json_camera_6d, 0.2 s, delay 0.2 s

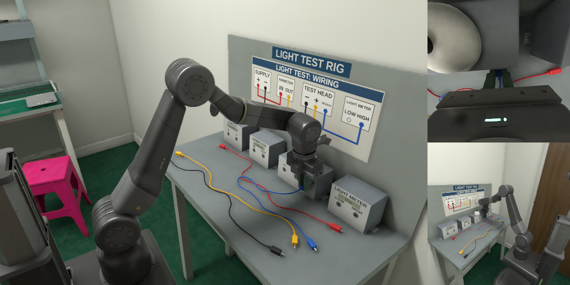R 300 143 989, 16 82 54, 54 39 -75, 14. Base. Camera 1537, -4 -87 -49
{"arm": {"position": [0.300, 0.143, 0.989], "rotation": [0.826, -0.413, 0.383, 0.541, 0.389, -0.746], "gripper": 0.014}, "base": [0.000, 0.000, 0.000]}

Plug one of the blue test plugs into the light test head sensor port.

{"arm": {"position": [0.315, 0.135, 0.995], "rotation": [0.813, -0.453, 0.365, 0.547, 0.381, -0.745], "gripper": 0.000}, "base": [0.000, 0.000, 0.000]}
